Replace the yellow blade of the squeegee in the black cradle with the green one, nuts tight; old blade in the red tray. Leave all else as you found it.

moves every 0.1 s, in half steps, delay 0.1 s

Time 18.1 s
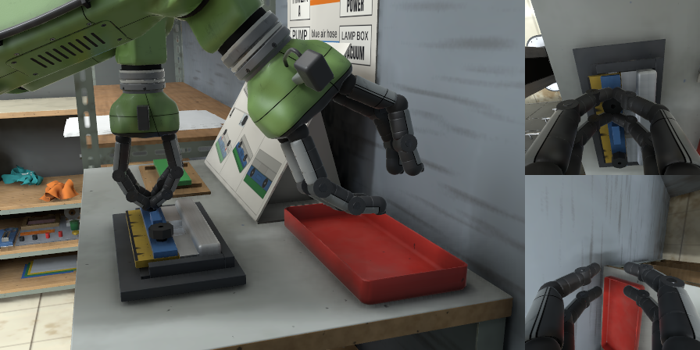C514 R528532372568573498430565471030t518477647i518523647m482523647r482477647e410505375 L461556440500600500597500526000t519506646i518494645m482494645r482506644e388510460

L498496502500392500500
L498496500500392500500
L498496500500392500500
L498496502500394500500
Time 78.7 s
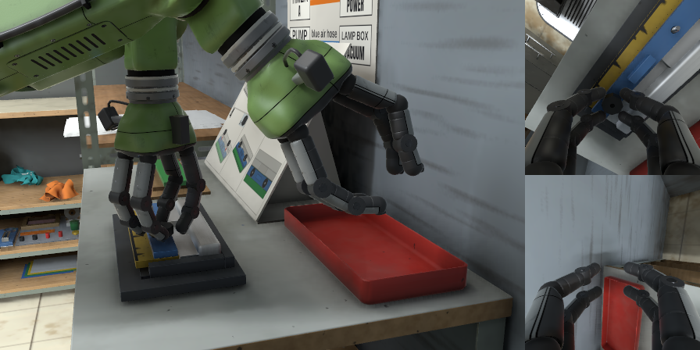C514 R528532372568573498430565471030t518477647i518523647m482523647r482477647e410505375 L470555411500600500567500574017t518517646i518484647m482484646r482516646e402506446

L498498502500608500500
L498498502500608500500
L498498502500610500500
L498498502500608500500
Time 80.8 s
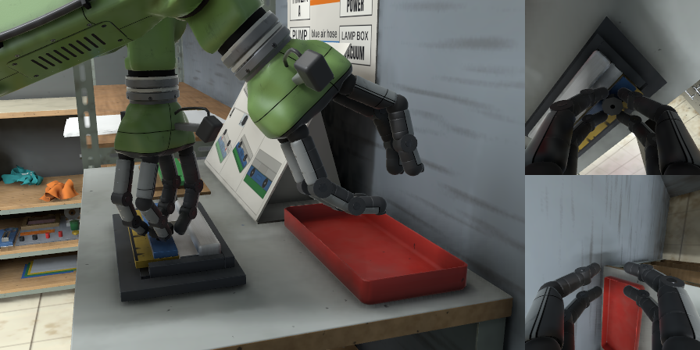C514 R528532372568573498430565471030t518477647i518523647m482523647r482477647e410505375 L470556411500600500447500415010t518513646i518487647m482487646r482513647e401497446

L498498502500496498500t500496500i500505500m500505500r500501500
L498498502500492500500t500496500i500506500m500505500
L498498502500480500500t500495500m500506500
L496500499500462500500t500497498i500506497m500505497r500495498
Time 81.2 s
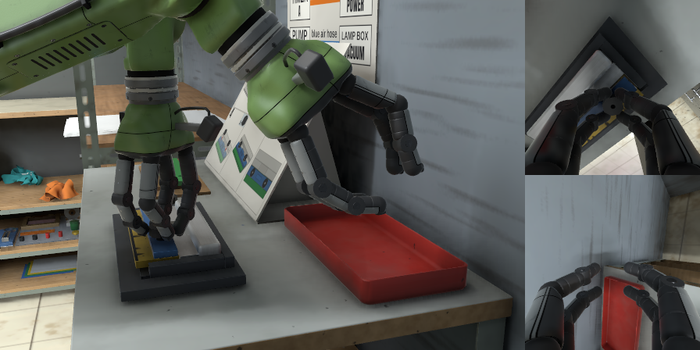C514 R528532372568573498430565471030t518477647i518523647m482523647r482477647e410505375 L470555411500600500450500414002t518510647i518491647m482490647r482514647e401497446

L496500499500432500500t500491495i500514493m500514493r500485494
L498498502500408500500t500484492i500524487m500524487r500476489
L498498502500396500500t500482492i500525486m500526486r500475488
L498496500500392498500r500479489
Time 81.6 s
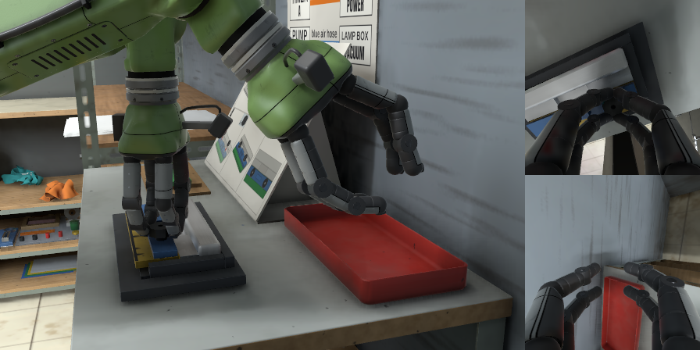C514 R528532372568573498430565471030t518477647i518523647m482523647r482477647e410505375 L469556411500600501496501400000t519507646i518495646m482494646r482508645e401499446

L498496500500392498500
L498496500498394498500
L500496500498394500500
L500496500500392500500
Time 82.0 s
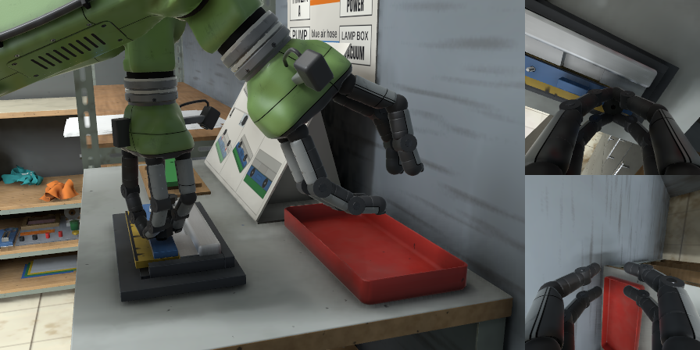C514 R528532372568573498430565471030t518477647i518523647m482523647r482477647e410505375 L469556411500600500570500429000t520504645i518497646m482496645r482506645e401502446

L500496500500392500500
L500496500500394500500
L500496502500394500500
L500496502500392498500
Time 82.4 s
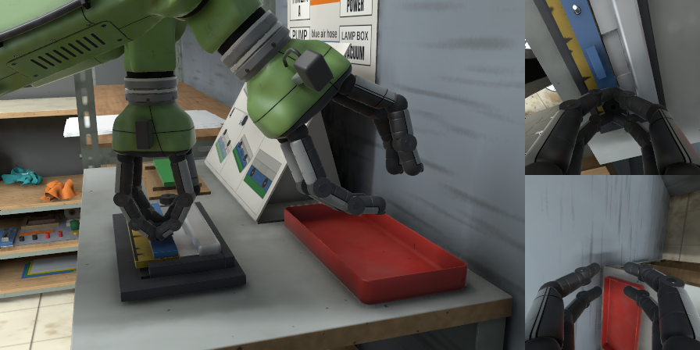C514 R528532372568573498430565471030t518477647i518523647m482523647r482477647e410505375 L469556411500600500600500502000t520504645i518497646m482496645r482506645e402504446

L500496502500392498500
L500496502500394500500
L500496502500392500500
L499496504500392500500
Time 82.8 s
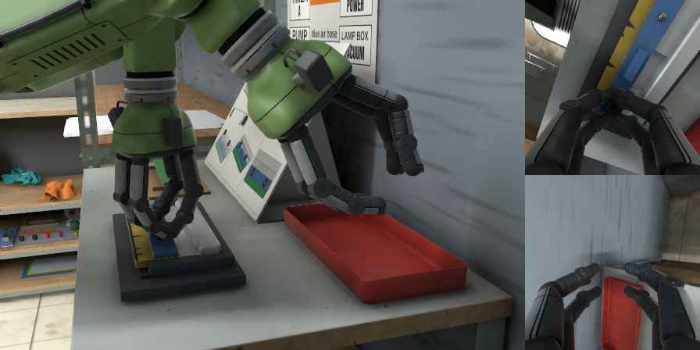C514 R528532372568573498430565471030t518477647i518523647m482523647r482477647e410505375 L469556411500600500567500574000t520504645i518497646m482496645r482506645e402507445

L500496502500394500500
L500496502500392498500i500523487
L500496502500392498500r500480489
L498496502500394500500
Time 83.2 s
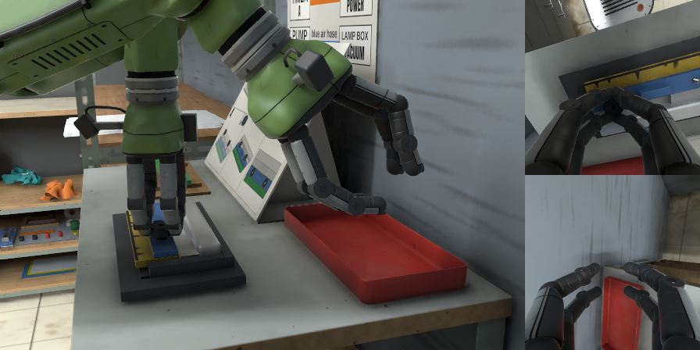C514 R528532372568573498430565471030t518477647i518523647m482523647r482477647e410505375 L469556411500600500490500600000t520504645i518497646m482496645r482506645e402508445

L497496504500394500500
L498496502500392498500
L498496502500392498500
L496496501498394500500
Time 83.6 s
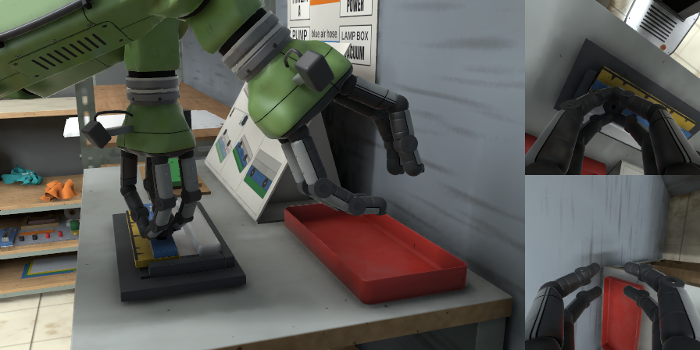C514 R528532372568573498430565471030t518477647i518523647m482523647r482477647e410505375 L470556411500600501421499561000t520504646i518497646m482496645r482507645e403510445

L496496501498394500500
L498496500500400500500
L498496500502438500500
L498496500500480498500
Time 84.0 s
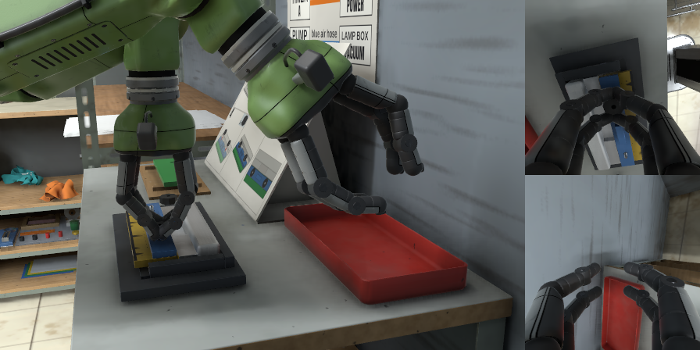C514 R528532372568573498430565471030t518477647i518523647m482523647r482477647e410505375 L470556411500600500401500486000t520504646i518497646m482496645r482507645e403511445

L496496501t498488494i500520489m500519490r500483492
L496496501500500500500t498490495i500516491m500515492r500486493
hold
Lm500516492r500485493
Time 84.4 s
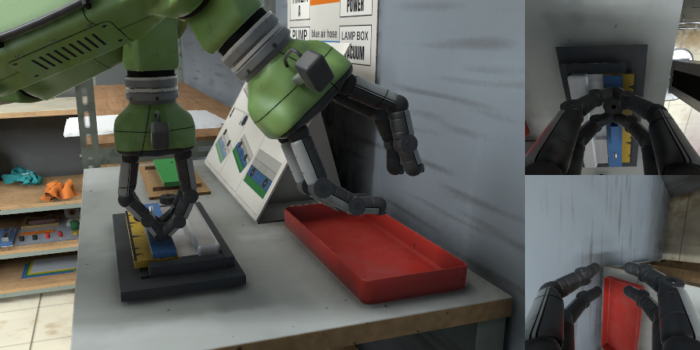C514 R528532372568573498430565471030t518477647i518523647m482523647r482477647e410505375 L470556411500600500403500477000t520504646i518497646m482496645r482507645e403511445

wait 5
L496496501t499492496i500514493m500514493r500487494
L496496501500504500500t499500498i500503497m500504497r500496498
L498496502500514500500t499509500i500491500m500492500r500505500
L498496502500528500500t499511501i500488501m500488501r500508501
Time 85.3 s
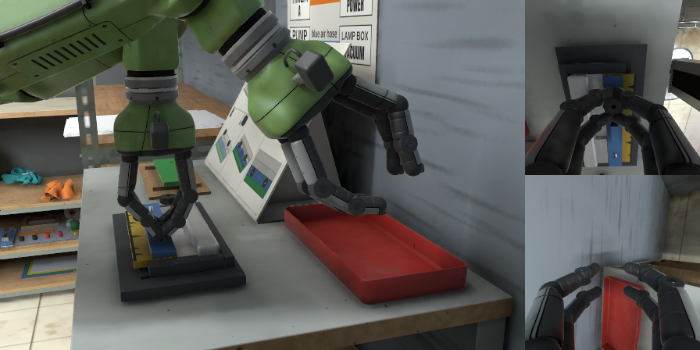C514 R528532372568573498430565471030t518477647i518523647m482523647r482477647e410505375 L469555411500600500402500478000t520505646i518496646m482495646r482508645e403511445

L498496502500560500500t498511502i500487501m500488501r500508501
L498498502500592500500i500490501m500490501r500508502
L498498502500604500500t500502500i500496500m500496500r500503501
L498498502500606500500t500499500i500501500m500500501
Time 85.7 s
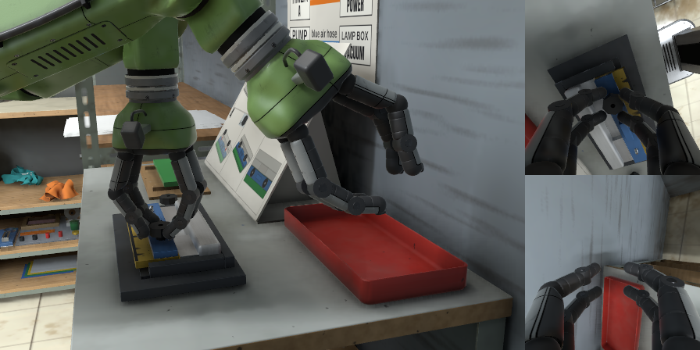C514 R528532372568573498430565471030t518477647i518523647m482523647r482477647e410505375 L470555411500600500403500523018t518517647i518483647m482483647r482516646e403510445

L498500502500608500500i500502500m500502500r500499500
L498500502500608500500
L496498501500610500500
L496498501500608500500
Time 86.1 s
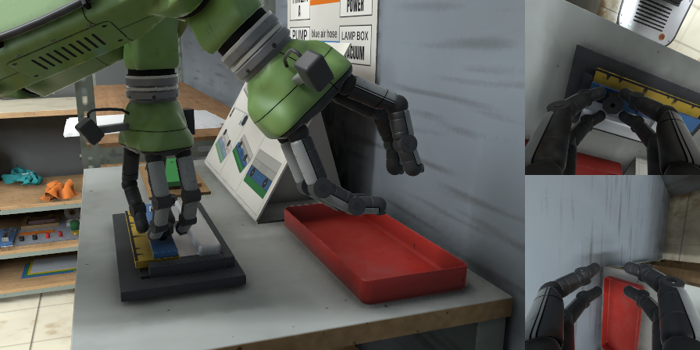C514 R528532372568573498430565471030t518477647i518523647m482523647r482477647e410505375 L470555411500600500450500587017t518516647i518483647m482483647r482517647e403509445

L498498502500608500500
L498498502500608500500
L498498502500608500500
L498498502500608500500
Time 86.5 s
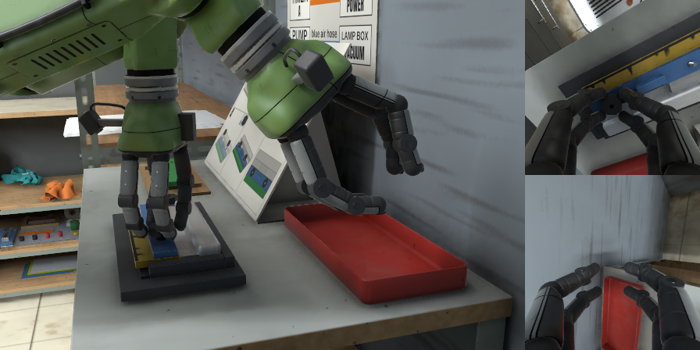C514 R528532372568573498430565471030t518477647i518523647m482523647r482477647e410505375 L470555411500600500531500595016t518516647i518484647m482483647r482517647e402508445

L498498502500608500500
L498498500500608500500
L496500501500608500500
L496498501500608500500
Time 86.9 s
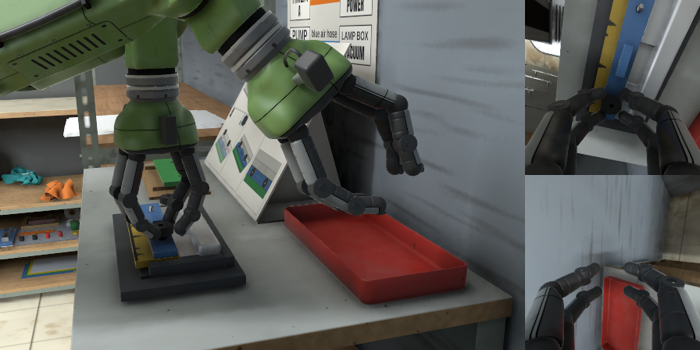C514 R528532372568573498430565471030t518477647i518523647m482523647r482477647e410505375 L470555411500600500591500542016t518516647i518484647m482483647r482517647e402506446

L498498502500608500500
L498498502500608500500
L498498502500608500500
L498498502500608500500
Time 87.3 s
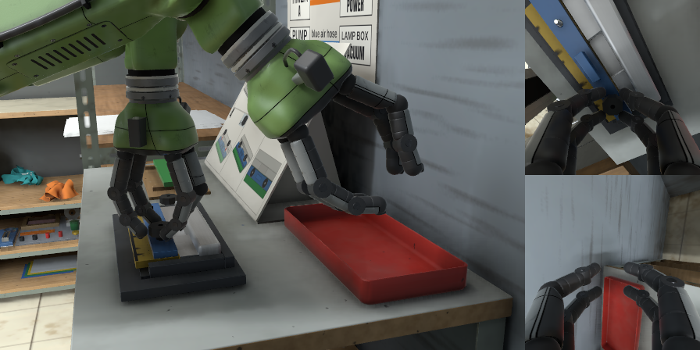C514 R528532372568573498430565471030t518477647i518523647m482523647r482477647e410505375 L469555411499600500592501462016t518516647i518484647m482483647r482517647e402503446

L498498502498608500500
L498500502498608500500
L498498502500608500500
L498498500500608498500
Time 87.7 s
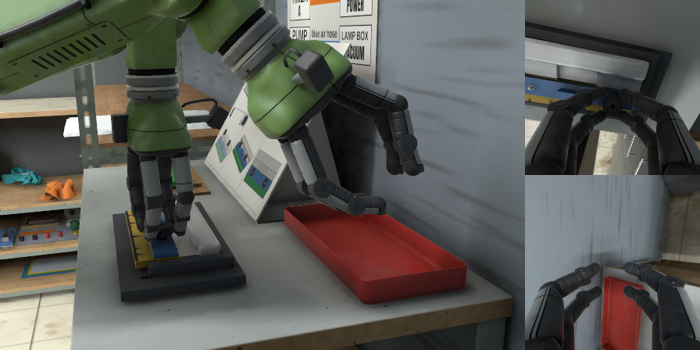C514 R528532372568573498430565471030t518477647i518523647m482523647r482477647e410505375 L470555411499600500534500406016t518516647i518484647m482483647r482517647e401501446

L496498499500608500500
L496498501500600500500
L498498502498562500500
hold
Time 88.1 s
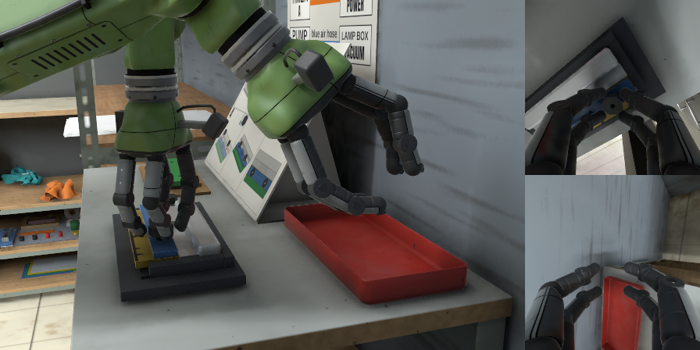C514 R528532372568573498430565471030t518477647i518523647m482523647r482477647e410505375 L469555411500600501456500410016t518516647i518484647m482483647r482517647e401498446

L498498502500502500500
hold
Lt500497500i500503500m500503500r500496500
Lt500494500i500506500m500505500r500494500
L498500502500498500500m500505500r500494500
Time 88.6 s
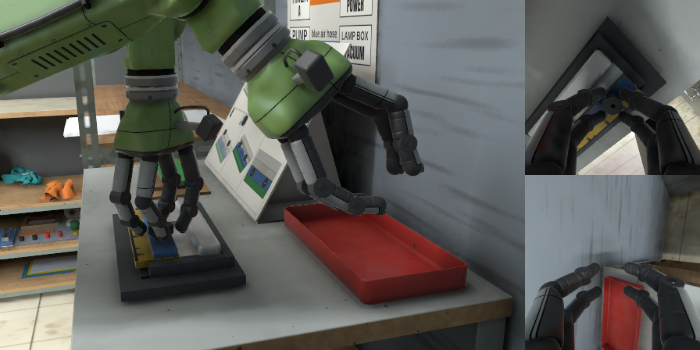C514 R528532372568573498430565471030t518477647i518523647m482523647r482477647e410505375 L469555411500600500447500415015t518515647i518484647m482484647r482516647e401498446

Lt500494500i500506500m500505500r500494500
L498500502500496500500t500494500i500506500m500505500r500494500
Lt500494500i500506500m500505500r500493500e498482502
Re502502500 L498500502500494498500t500495499i500506499m500506500r500494499e500484502
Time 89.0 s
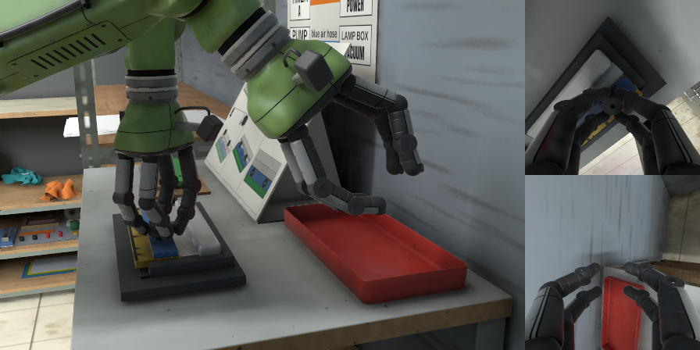C514 R528532372568573498430565471030t518477647i518523647m482523647r482477647e410505375 L469555411500600500449500414003t518509648i518490647m482490647r482510648e401498446

L497500504500480498500t500494497i500508496m500507497r500492496
L497500504500462500500t500487494i500517492m500517492r500482491
L498500502500432500500t500481490i500525486m500525486r500474486
L498498502500406500500t500482491i500523487m500522488r500477487
